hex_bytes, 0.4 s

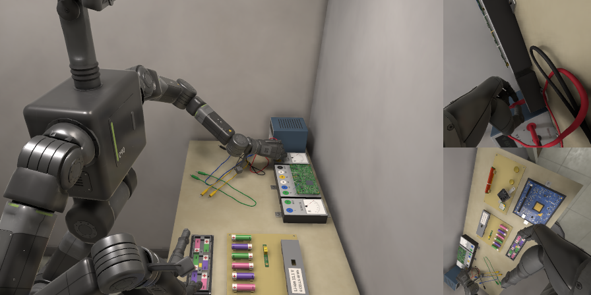R -59 584 501, 34 29 90, 17 92 -36, 96, tips 15 -12 123, 21 106 124, 4 106 125, -13 107 122, -28 104 102. L 246 777 1249, 48 34 80, -85 -1 52, 2, tips 18 -35 106, 18 -58 109, 6 -45 63, -10 -43 56, -22 -42 51. Base. Camera 835, 0 52 85, 100 -1 0

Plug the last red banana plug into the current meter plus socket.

8008008008008008000008008008008008008008008008008008008008008008007FE7FF7F6800800800E2F7FB83D8037F27AF7F380081A85780680682E7F880B836800800800
